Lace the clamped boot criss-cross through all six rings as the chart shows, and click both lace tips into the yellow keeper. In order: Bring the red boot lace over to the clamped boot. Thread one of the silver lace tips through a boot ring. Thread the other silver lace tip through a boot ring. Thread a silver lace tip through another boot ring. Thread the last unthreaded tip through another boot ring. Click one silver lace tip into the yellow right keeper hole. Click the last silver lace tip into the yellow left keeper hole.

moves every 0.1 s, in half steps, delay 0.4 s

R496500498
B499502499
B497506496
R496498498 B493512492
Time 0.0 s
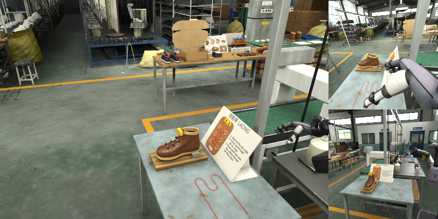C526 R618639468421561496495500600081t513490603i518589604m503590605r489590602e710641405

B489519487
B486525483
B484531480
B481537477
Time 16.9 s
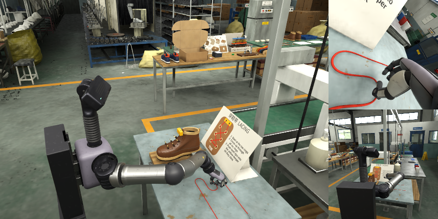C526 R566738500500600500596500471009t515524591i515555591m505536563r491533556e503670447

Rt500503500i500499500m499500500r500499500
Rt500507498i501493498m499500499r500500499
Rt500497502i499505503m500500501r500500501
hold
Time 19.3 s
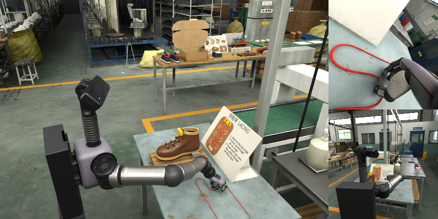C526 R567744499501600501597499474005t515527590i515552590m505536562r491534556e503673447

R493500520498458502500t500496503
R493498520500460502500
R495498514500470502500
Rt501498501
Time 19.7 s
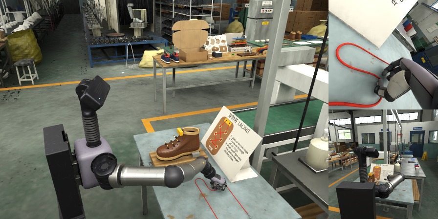C526 R567743500501600500599499489005t513527591i515553592m505536562r491534556e503672445

Rt501499500i500501501
Rt501500499
Rt501502498i500499500
hold
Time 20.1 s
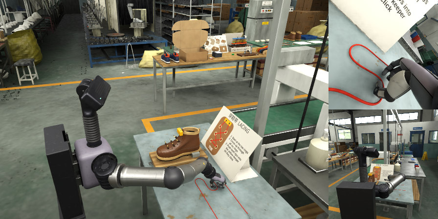C526 R567743503500600500600500507010t514524593i514555594m505536562r491534556e502671443

Rt500504499i501493499
Rt500504499i501492498
hold
Ri501494499
Rt500501500i501495500
Rt500501500i501495500
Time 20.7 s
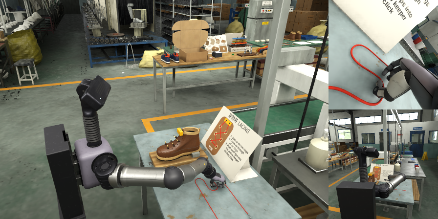C526 R567743503500600500600500508006t515526591i515552593m505536562r491534556e502671443

Rt500503500
Rt500504500i501495498
Rt500505500
Rt500505500
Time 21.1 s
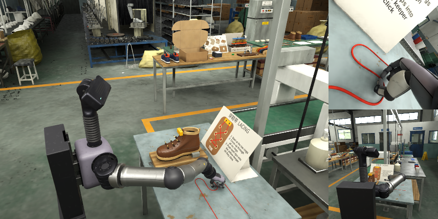C526 R567743503500600500600500508000t515529591i516545592m505536562r491534556e502672443

Rt500505500
Rt500502498i500498498
Rt500504497i500495496m500500498r500500498
Rt500505497i500494496m500500497
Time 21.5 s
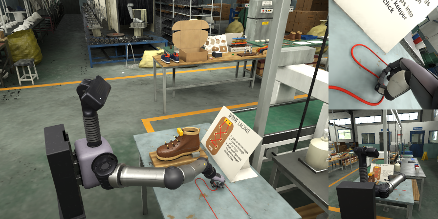C526 R567743503500600500600500508000t515532591i517542592m505536562r491534556e502671443

Rr500500497
Rm500500497
R498490502m500500497r500500498e500506496
R498478502r500500498
R498456500m500500497r500500498
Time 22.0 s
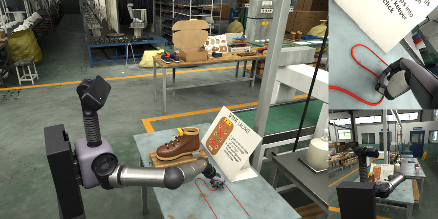C526 R567743503500600500600500508000t514532591i516542592m505536559r491534554e502671443

R498434500r500500498
R498408500r500500498
R498386500m500501499r500501498
R496368502
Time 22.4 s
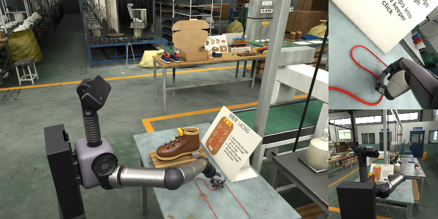C526 R567741503500600500600500508000t514532591i516542592m506536556r491534551e502671442

R496358502r500501499e486452491
R496352502r500501499e486454495
R498350500e486454501
R498348500e486452509
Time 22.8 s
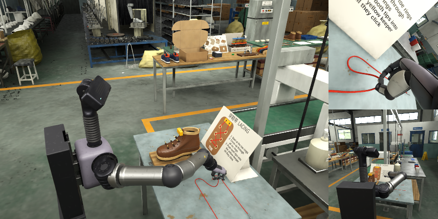C526 R567725503500600500600500508000t514532591i516542592m506537555r491535549e500665440

R498348502e485452515
R496348502e487452523
R494350502
R490350500
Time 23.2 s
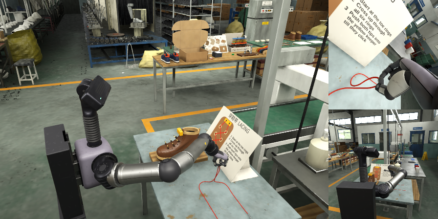C526 R567701503500600500600500508000t514532591i516542592m506537554r491536548e498657439

R484352499498500498500
R474350499500500492500e475448523
R462348496501500482500e470450509
R450346494503500472500e464450491
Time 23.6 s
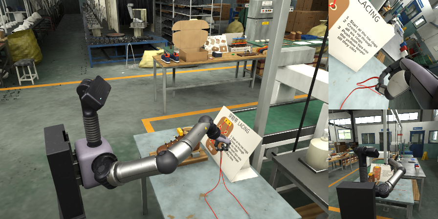C526 R566678503500600500600500508000t514532591i516542592m506537554r491536548e496649443

R438346491503500466500e457450478
R428348491504500462500e453450472
R422348491504500460500e451452474
R420350491504500460500e451454478
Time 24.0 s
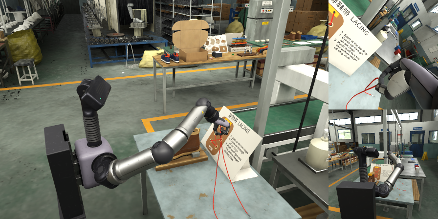C526 R562654502507600501599493508000t514532591i516542592m506537554r491536548e491641445

R418350491504498460500t501505497e451456484
R418350491504498460500e450456490
R418350491502498460500e448456496
R420352493502500460500e448458504
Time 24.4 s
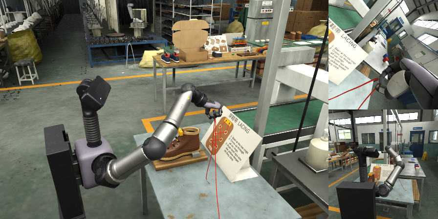C526 R552630501528596503596472508000t514532591i516542592m506537554r491536548e484633441

R420352493504500460500e448458510
R420352493504500460500e447460514
R420352491504498460500e449464518
R420352491504498460500e455468528
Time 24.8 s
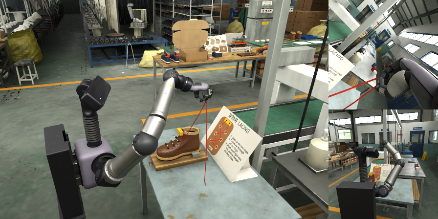C526 R540606499548587505587452508000t514532591i516542592m506537554r491536548e475626440

R420352491504498460500e455470534
R420354493504500460500e450468542
R424362493504500460500e446468546
R444400496e459478534
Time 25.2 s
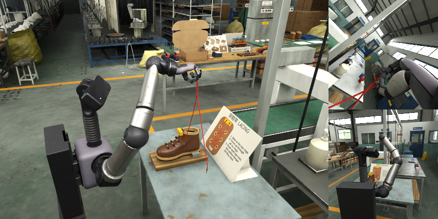C526 R528582497566575507575434507000t514532591i516542592m506537554r491536548e467620443

R468442499501500482500e475488521
hold
hold
hold
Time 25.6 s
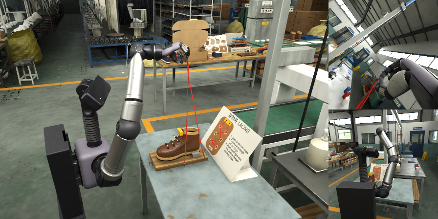C526 R517560496579560509560420506000t514532591i516542592m506537554r491536548e460615450

hold
hold
hold
hold
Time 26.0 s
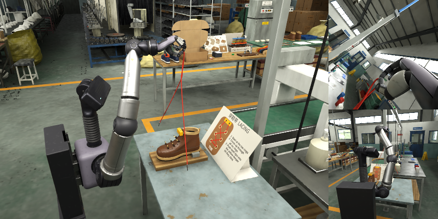C526 R516557496581557509557418506000t514532591i516542592m506537554r491536548e458615451

R500500504
hold
R500500504
hold
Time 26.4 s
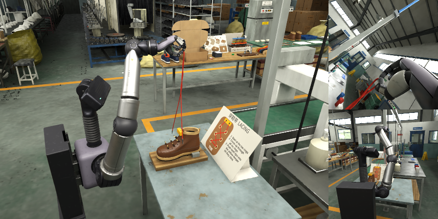C526 R516557496582557509557418506000t514532591i516542592m506537554r491536548e458615451

hold
hold
hold
hold
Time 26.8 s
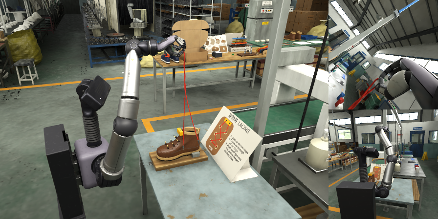C526 R516557496582557509557418506000t514532591i516542592m506537554r491536548e459615451

hold
hold
hold
hold
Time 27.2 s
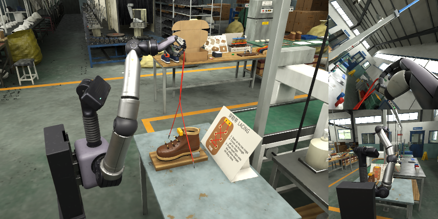C526 R516557496582557509557418506000t514532591i516542592m506537554r491536548e459615451

hold
hold
hold
hold
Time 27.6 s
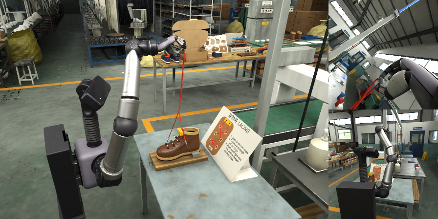C526 R516557496582557509557418506000t514532591i516542592m506537554r491536548e459615451

hold
hold
hold
hold
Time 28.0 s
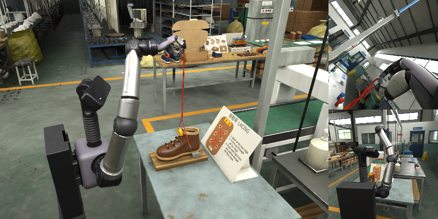C526 R516557496582557509557418506000t514532591i516542592m506537554r491536548e459615451

hold
hold
hold
hold
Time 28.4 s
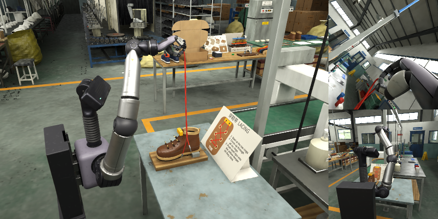C526 R516557496582557509557418506000t514532591i516542592m506537554r491536548e459615451

hold
hold
hold
hold
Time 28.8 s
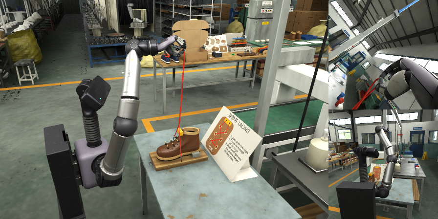C526 R516557496582557509557418506000t514532591i516542592m506537554r491536548e459615451

hold
hold
hold
hold
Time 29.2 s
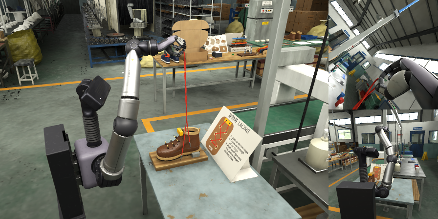C526 R516557496582557509557418506000t514532591i516542592m506537554r491536548e459615451

hold
hold
hold
hold
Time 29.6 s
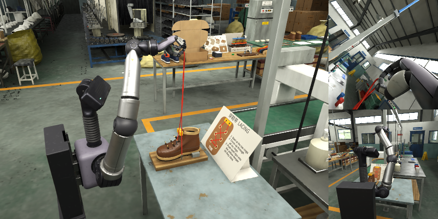C526 R516557496582557509557418506000t514532591i516542592m506537554r491536548e459615451

hold
hold
hold
hold
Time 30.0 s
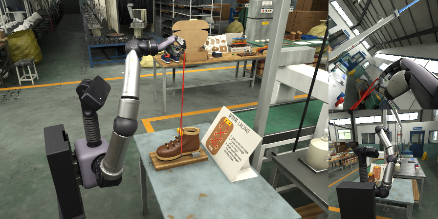C526 R516557496582557509557418506000t514532591i516542592m506537554r491536548e459615451

hold
hold
hold
hold
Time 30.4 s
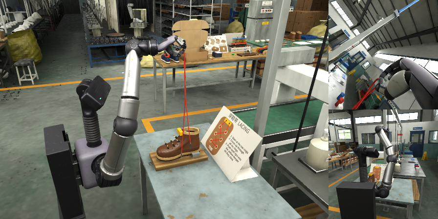C526 R516557496582557509557418506000t514532591i516542592m506537554r491536548e459615451

hold
hold
hold
hold
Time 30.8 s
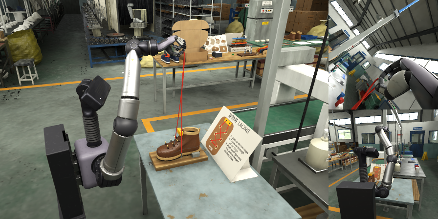C526 R516557496582557509557418506000t514532591i516542592m506537554r491536548e459615451

hold
hold
hold
hold
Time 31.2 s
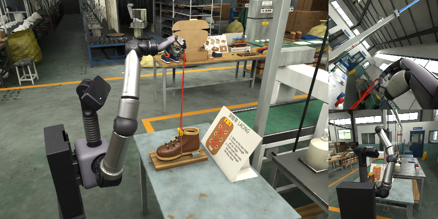C526 R516557496582557509557418506000t514532591i516542592m506537554r491536548e459615451

hold
hold
B500503499
B500508497
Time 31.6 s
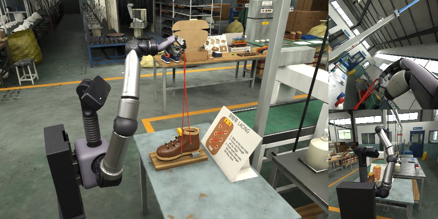C526 R516557496582557509557418506000t514532591i516542592m506537554r491536548e459615451

B499515495
B499521493
B499526491
B498532489
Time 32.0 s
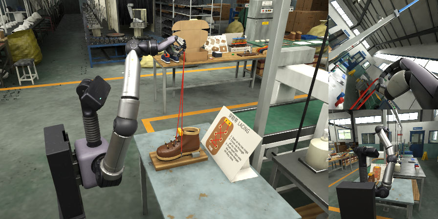C526 R516557496582557509557418506000t514532591i516542592m506537554r491536548e458615452

B498537487
B498542485
B498547484
B498552482
